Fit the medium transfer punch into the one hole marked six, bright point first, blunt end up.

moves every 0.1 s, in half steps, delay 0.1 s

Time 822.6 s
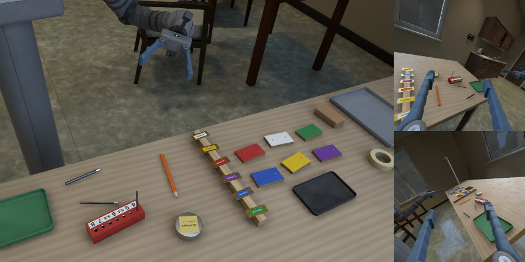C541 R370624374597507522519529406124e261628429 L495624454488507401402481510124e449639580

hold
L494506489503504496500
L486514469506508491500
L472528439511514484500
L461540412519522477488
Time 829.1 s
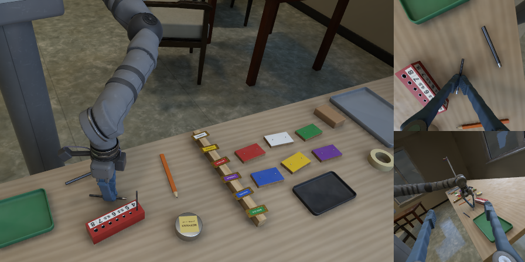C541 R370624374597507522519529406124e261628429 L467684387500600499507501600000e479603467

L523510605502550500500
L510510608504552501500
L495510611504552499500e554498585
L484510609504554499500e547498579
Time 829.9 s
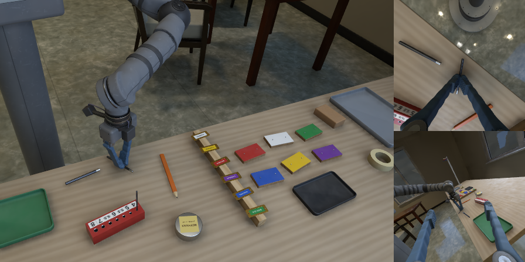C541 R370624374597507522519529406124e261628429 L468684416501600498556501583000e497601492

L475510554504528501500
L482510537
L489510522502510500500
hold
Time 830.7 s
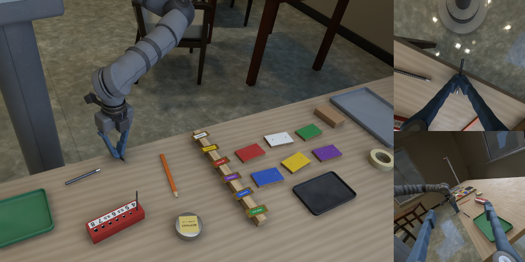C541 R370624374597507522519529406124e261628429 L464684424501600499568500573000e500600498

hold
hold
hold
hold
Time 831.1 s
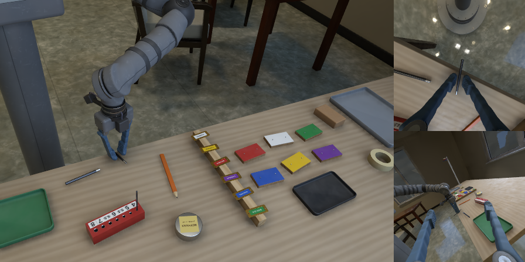C541 R370624374597507522519529406124e261628429 L464684425500600500568500573016e500600498

hold
L499502504498500500508
L497492504492498500500
L494486509481496502503
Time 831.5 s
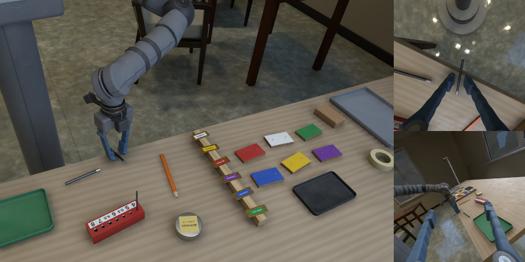C541 R370624374597507522519529406124e261628429 L463684425500600499569500573023e500600498

L489482514469496510500
L482482519460496516500
L480484527455496521500
L477488530452496523500
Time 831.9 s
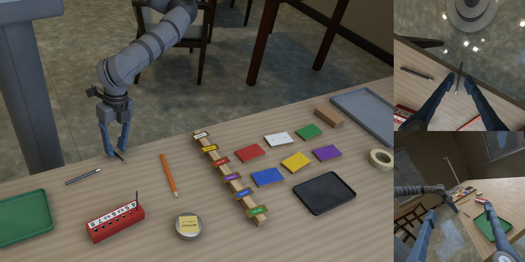C541 R370624374597507522519529406124e261628429 L462682427496599484567515573026e503601507

L477492532452496525500
L478496528452496525500
L481498525452494525500
L486500520452492525500
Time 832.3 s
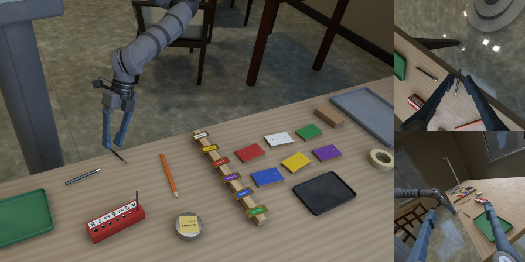C541 R370624374597507522519529406124e261628429 L458681431484590460562540568026e504606529

L493502515452492525500
L498504510452492525500
L501504506452490525500
L502504502452490527500
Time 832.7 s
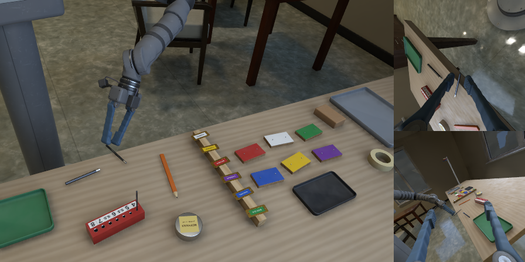C541 R370624374597507522519529406124e261628429 L457681433476575439552563557026e501608547

L502504500454488527500
L502506500454488527500
L502506498455486528500
L501506496455486528500
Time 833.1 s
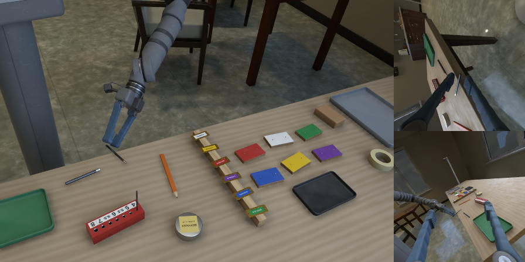C541 R370624374597507522519529406124e261628429 L457682434470555422539582542026e497610556

L501506496455486530500
L501504494455486530500
L499504494457486532500
L497502493459490532500
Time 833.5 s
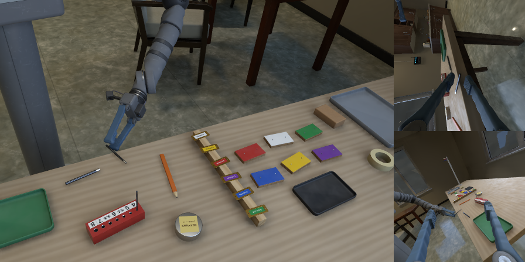C541 R370624374597507522519529406124e261628429 L457683433470531410522594525026e495612556

L497502493461494533500
L497502495466498528500
L495502497473500523500
L496500497483500515500
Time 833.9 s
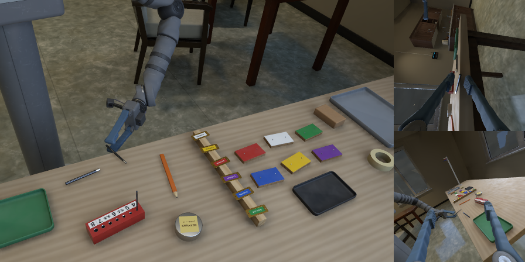C541 R370624374597507522519529406124e261628429 L457684432470507405505600506026e492620552

hold
hold
hold
hold
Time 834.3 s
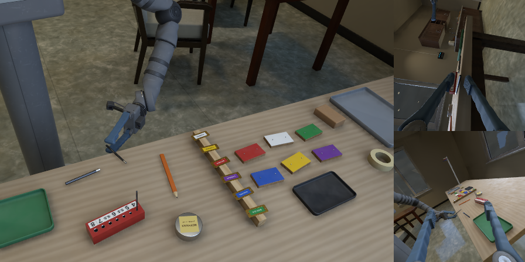C541 R370624374597507522519529406124e261628429 L457684431470500405501600500026e490623550

hold
L495500495500500502490
L492500490500502502474
hold
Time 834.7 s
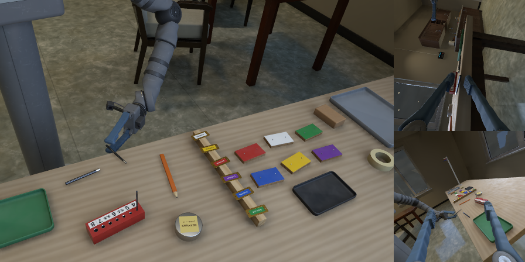C541 R370624374597507522519529406124e261628429 L456684431470500405500600500026e490623550

hold
L498502498
hold
hold
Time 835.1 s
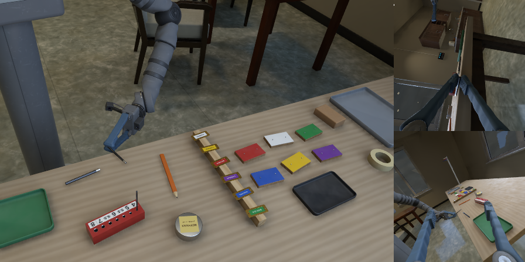C541 R370624374597507522519529406124e261628429 L456684430469500405500600500004e490624549

hold
hold
L500488500
L500474498
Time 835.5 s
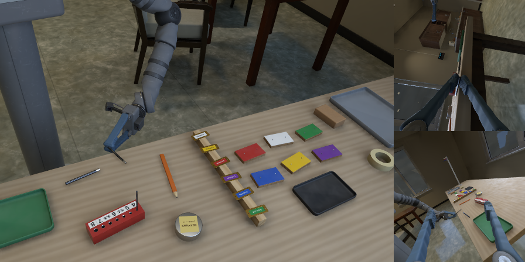C541 R370624374597507522519529406124e261628429 L456684430469500405500600500004e490624549

L506456489
L510446480
L515454477
L513466476498502500500
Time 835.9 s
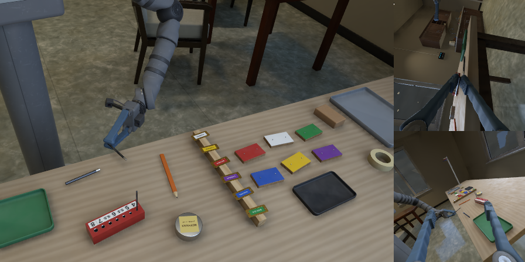C541 R370624374597507522519529406124e261628429 L456678428469500405500600500004e491622550

hold
L504492491
hold
hold
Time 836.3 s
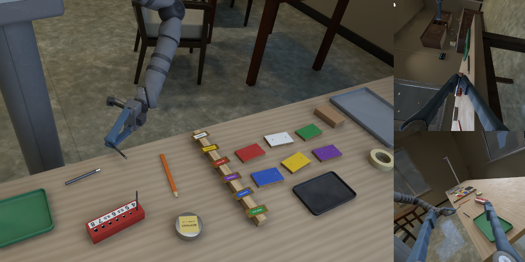C541 R370624374597507522519529406124e261628429 L458675426468499405500600499004e493620549

hold
L504490491503496507500
L506478481503492515500
L511460468507486526500
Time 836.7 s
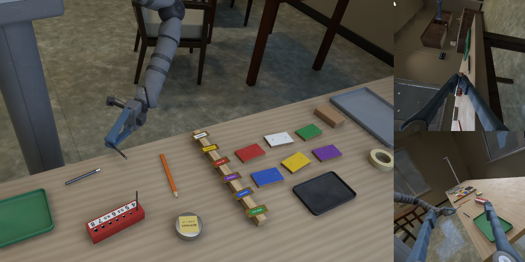C541 R370624374597507522519529406124e261628429 L458674425469499405498600500004e493620549

L513448456509482535500
L515438446510478541500
L516436442511476545500
L516438440511476545500e484522499
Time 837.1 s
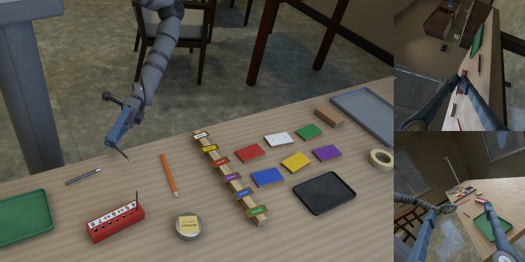C541 R370624374597507522519529406124e261628429 L460666419478499402481598504004e492620550

L517440438511476545500
L517444438511476545500
L517446438511476547500
L515450440511476547500e479534471
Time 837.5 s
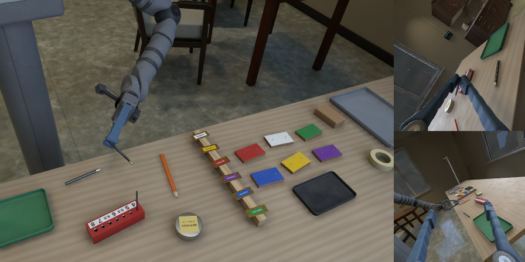C541 R370624374597507522519529406124e261628429 L463657409491502400457590505004e489625549

L515454438511476547500
L515460436511476547500
L515466436513476548500
L517472436513476546500
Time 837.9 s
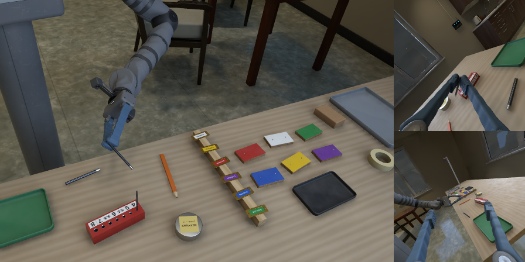C541 R370624374597507522519529406124e261628429 L465650399503506400436577503004e487629544

L517476438513476546500
L515480438513476546500
L515484438513476548500
L515490438513476548500
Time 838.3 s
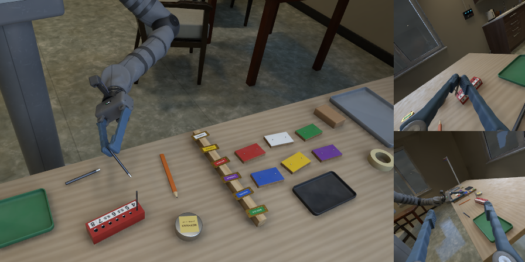C541 R370624374597507522519529406124e261628429 L468646389513514402419559498004e489628533

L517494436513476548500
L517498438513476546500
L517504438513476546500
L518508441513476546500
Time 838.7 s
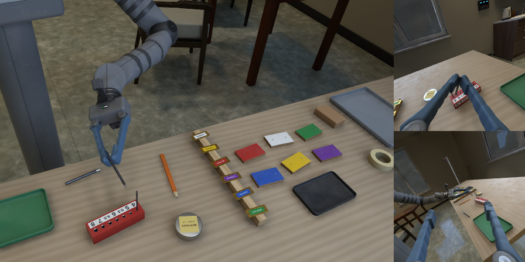C541 R370624374597507522519529406124e261628429 L470645380520524405408537490004e488629521

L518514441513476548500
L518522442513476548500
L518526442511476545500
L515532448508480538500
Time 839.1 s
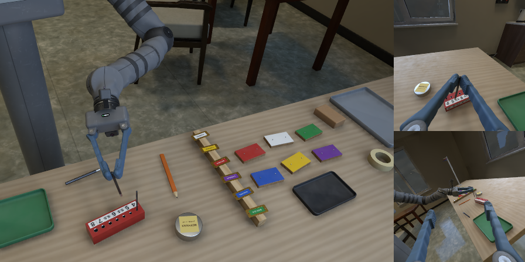C541 R370624374597507522519529406124e261628429 L473647371524536410403515480004e485630509

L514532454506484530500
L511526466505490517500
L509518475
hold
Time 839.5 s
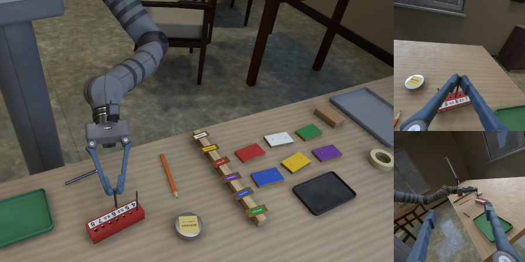C541 R370624374597507522519529406124e261628429 L475652364525543413404501472004e482630501

hold
hold
hold
L500502498492500498500
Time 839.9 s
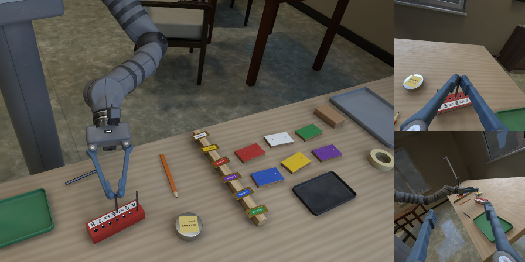C541 R370624374597507522519529406124e261628429 L476653363526544414404500472004e481630499

L499502496484500497500
L498508500476500495500
L497510504473500494500
L497512505479500494500
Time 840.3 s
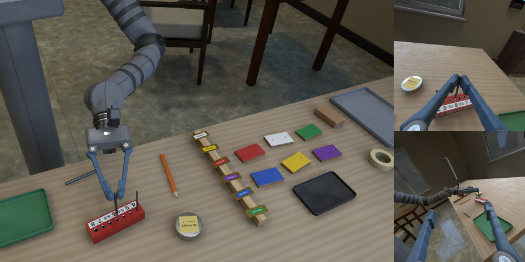C541 R370624374597507522519529406124e261628429 L476653362526537411404499472004e479632501

L497510504
L498508502
hold
L500504500
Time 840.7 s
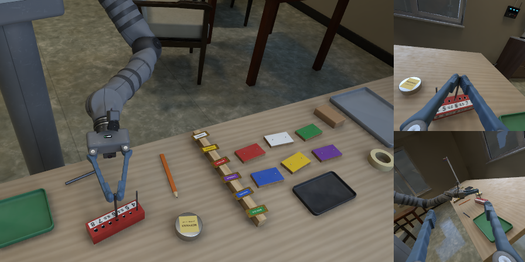C541 R370624374597507522519529406124e261628429 L475655363527529408404500472004e476637504

hold
hold
hold
L500502500
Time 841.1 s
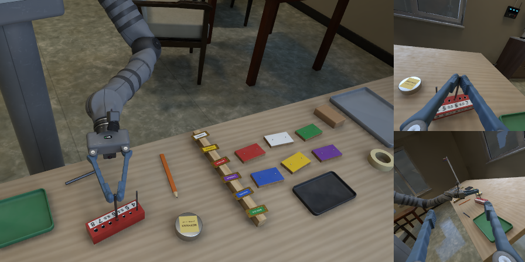C541 R370624374597507522519529406124e261628429 L475655363527529408404500472004e476637504

L502504500
L502508500
L500510500
L500514500
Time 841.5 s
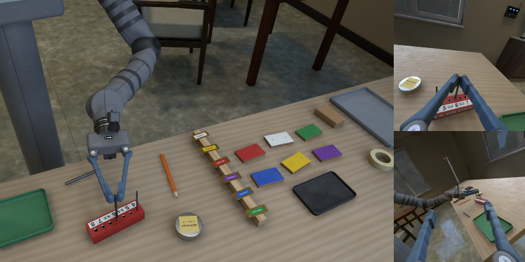C541 R370624374597507522519529406124e261628429 L476656363527529408404500472004e476637504

L500518500
L500520502
L500522502
L500522500
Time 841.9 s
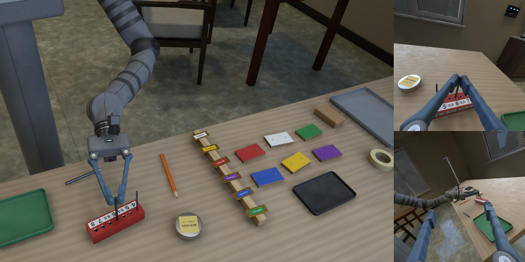C541 R370624374597507522519529406124e261628429 L476658363527529408404500472004e475638504

L500520500
L500516500
L500510500
hold
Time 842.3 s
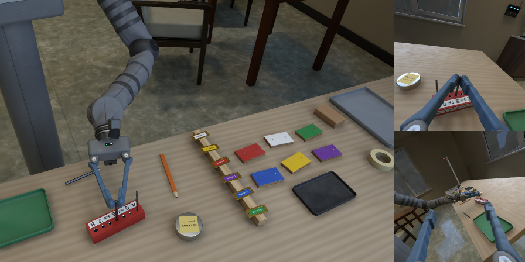C541 R370624374597507522519529406124e261628429 L476661363527529408404500472004e473639505

L500504500
hold
hold
L500504500500500500516
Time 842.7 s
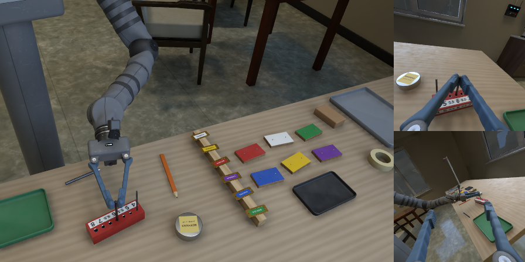C541 R370624374597507522519529406124e261628429 L476662363527529408404500472004e473639505

hold
hold
hold
hold
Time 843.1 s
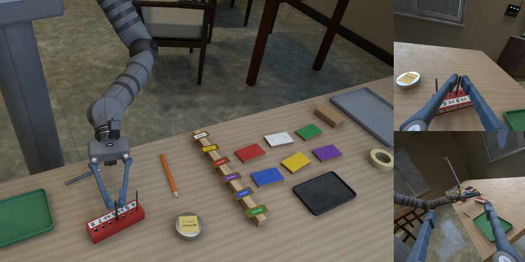C541 R370624374597507522519529406124e261628429 L475662363527529408404500472019e473639505

hold
L500498502
L498490512
L493478525500500500506
